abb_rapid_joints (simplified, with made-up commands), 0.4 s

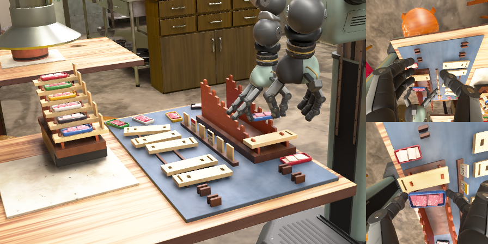R joints 112 -17 -115 100 -56 16 -144, 361 141 132, 0 -1 -100, 98 -17 0, 78, tips 0 -49 144, 23 104 128, 0 46 147, -23 104 128. L joints 123 71 -120 106 -83 24 -70, 452 386 233, -6 -25 -97, 97 -23 0, 53, tips 0 36 144, 23 -34 146, 0 -34 146, -23 -34 146. Torso joints 691. Base. Camera 1080 1266 616, -36 -87 -35, -92 40 -5
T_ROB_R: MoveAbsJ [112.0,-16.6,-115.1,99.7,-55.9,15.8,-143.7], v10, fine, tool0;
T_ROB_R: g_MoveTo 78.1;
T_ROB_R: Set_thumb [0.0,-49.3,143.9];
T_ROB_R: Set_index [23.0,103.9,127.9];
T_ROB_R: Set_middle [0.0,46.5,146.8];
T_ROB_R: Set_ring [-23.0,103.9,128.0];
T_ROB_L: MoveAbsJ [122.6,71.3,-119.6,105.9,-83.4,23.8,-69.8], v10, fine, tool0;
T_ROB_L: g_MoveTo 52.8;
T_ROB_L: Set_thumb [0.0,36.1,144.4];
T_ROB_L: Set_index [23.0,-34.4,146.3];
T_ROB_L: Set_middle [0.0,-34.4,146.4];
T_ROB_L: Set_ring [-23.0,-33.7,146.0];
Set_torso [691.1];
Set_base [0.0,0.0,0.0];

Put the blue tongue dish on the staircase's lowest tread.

T_ROB_R: MoveAbsJ [109.4,-22.4,-118.9,94.0,-52.7,15.1,-152.9], v150, fine, tool0;
T_ROB_R: g_MoveTo 63.6;
T_ROB_R: Set_thumb [0.0,-36.5,143.3];
T_ROB_R: Set_index [23.0,105.3,125.9];
T_ROB_R: Set_middle [0.0,30.7,145.6];
T_ROB_R: Set_ring [-23.0,105.4,125.9];
T_ROB_L: MoveAbsJ [122.6,71.3,-119.6,106.0,-83.4,23.9,-69.7], v10, fine, tool0;
T_ROB_L: g_MoveTo 53.1;
T_ROB_L: Set_thumb [0.0,36.5,144.4];
T_ROB_L: Set_index [23.0,-34.8,146.4];
T_ROB_L: Set_middle [0.0,-34.7,146.4];
T_ROB_L: Set_ring [-23.0,-33.3,146.1];
Set_base [0.1,0.1,0.0];
